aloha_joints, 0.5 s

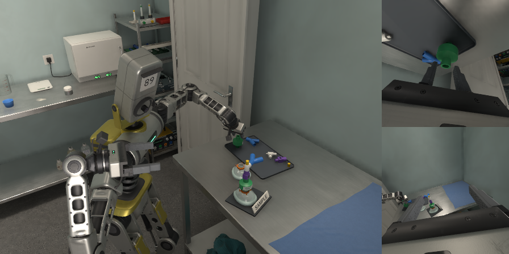R joints 28 64 62 135 -69 89 18, 257 -302 466, 85 52 -8, 52 -85 7, 110. L joints 84 81 -93 116 -128 94 -72, 399 476 88, 18 55 -82, -95 32 0, 40. Torso joints 451. Base. Camera 581 -961 981, -26 82 -51, 96 28 -3
[1.469, 1.407, -1.620, 2.024, -2.234, 1.638, -1.250, 0.36, 0.489, 1.126, 1.088, 2.357, -1.204, 1.554, 0.317, 1.00, 0.451, 0.000, 0.000, 0.000]

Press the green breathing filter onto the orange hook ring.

[1.444, 1.406, -1.632, 2.008, -2.254, 1.601, -1.243, 0.36, 0.489, 1.125, 1.088, 2.357, -1.204, 1.554, 0.317, 1.00, 0.451, 0.000, 0.000, 0.000]
